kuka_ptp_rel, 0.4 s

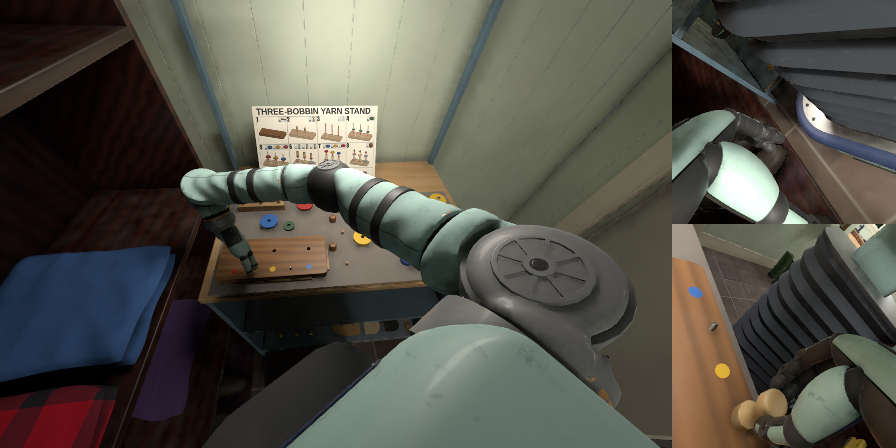R joints 76 18 -76 52 153 -128 -85, 446 -53 912, 0 0 -100, -100 0 0, 26, tips 12 20 104, 18 59 105, 3 58 105. L joints -16 14 -32 42 -36 3 37, 39 247 466, -25 13 -96, -85 44 28, 81, tips 13 10 103, 18 -89 104, 3 -90 105. Torso joints 311. Base. Head -36 48. Camera 87 -45 1435, 50 -39 -77, -58 -81 4

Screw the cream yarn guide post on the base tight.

R: PTP_REL {A1 0.00, A2 2.02, A3 -0.85, A4 1.55, A5 0.12, A6 5.71, A7 2.21}
R: GRIP(4.8)
R: SET_thumb({thumb_x 2.0, thumb_y 13.4, thumb_z -4.7})
R: SET_index({index_x 0.3, index_y -9.3, index_z -2.8})
R: SET_middle({middle_x 1.0, middle_y -4.0, middle_z -1.9})
L: PTP_REL {A1 -0.22, A2 0.46, A3 -0.68, A4 0.94, A5 0.39, A6 -0.63, A7 0.60}
SET_torso({t1 -1.3})
